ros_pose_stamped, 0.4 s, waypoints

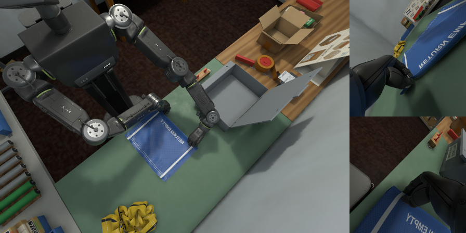R 346 159 26, 0 -31 -95, -1 95 -31, 0, tips 13 31 104, 18 44 105, 4 45 105, -11 41 103, -24 42 92. L 607 159 24, 14 -30 -94, 0 95 -31, 0, tips 13 -34 104, 17 -47 105, 3 -45 105, -11 -42 102, -24 -43 93. Base. Camera 690 -35 951, -26 23 -94, 67 74 -1
right_pose: {position: {x: 0.3463, y: 0.1588, z: 0.0255}, orientation: {x: -0.004, y: 0.988, z: -0.155, w: 0.001}}
right_gripper: {position: 0.0004}
right_thumb: {thumb_x: 0.0132, thumb_y: 0.0315, thumb_z: 0.1036}
right_index: {index_x: 0.0175, index_y: 0.0442, index_z: 0.1052}
right_middle: {middle_x: 0.0038, middle_y: 0.0447, middle_z: 0.1053}
right_ring: {ring_x: -0.0110, ring_y: 0.0408, ring_z: 0.1026}
right_little: {little_x: -0.0241, little_y: 0.0424, little_z: 0.0924}
left_pose: {position: {x: 0.6068, y: 0.1591, z: 0.0244}, orientation: {x: -0.012, y: 0.985, z: -0.155, w: 0.068}}
left_gripper: {position: 0.0000}
left_thumb: {thumb_x: 0.0126, thumb_y: -0.0341, thumb_z: 0.1041}
left_index: {index_x: 0.0172, index_y: -0.0472, index_z: 0.1053}
left_middle: {middle_x: 0.0034, middle_y: -0.0454, middle_z: 0.1054}
left_ring: {ring_x: -0.0109, ring_y: -0.0417, ring_z: 0.1025}
left_little: {little_x: -0.0238, little_y: -0.0430, little_z: 0.0926}
base: {forward: 0.0000, left: 0.0000, turn_left: 0.000}

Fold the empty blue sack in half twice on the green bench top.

right_pose: {position: {x: 0.3457, y: 0.1665, z: 0.0288}, orientation: {x: -0.004, y: 0.989, z: -0.147, w: -0.001}}
right_gripper: {position: 0.0431}
right_thumb: {thumb_x: 0.0121, thumb_y: 0.0112, thumb_z: 0.1046}
right_index: {index_x: 0.0176, index_y: 0.0676, index_z: 0.1052}
right_middle: {middle_x: 0.0031, middle_y: 0.0673, middle_z: 0.1051}
right_ring: {ring_x: -0.0116, ring_y: 0.0683, ring_z: 0.1031}
right_little: {little_x: -0.0238, little_y: 0.0681, little_z: 0.0921}
left_pose: {position: {x: 0.6074, y: 0.1658, z: 0.0292}, orientation: {x: -0.012, y: 0.987, z: -0.147, w: 0.067}}
left_gripper: {position: 0.0434}
left_thumb: {thumb_x: 0.0126, thumb_y: -0.0105, thumb_z: 0.1043}
left_index: {index_x: 0.0177, index_y: -0.0675, index_z: 0.1050}
left_middle: {middle_x: 0.0034, middle_y: -0.0668, middle_z: 0.1054}
left_ring: {ring_x: -0.0107, ring_y: -0.0658, ring_z: 0.1025}
left_little: {little_x: -0.0236, little_y: -0.0685, little_z: 0.0922}
base: {forward: 0.0001, left: 0.0000, turn_left: 0.000}
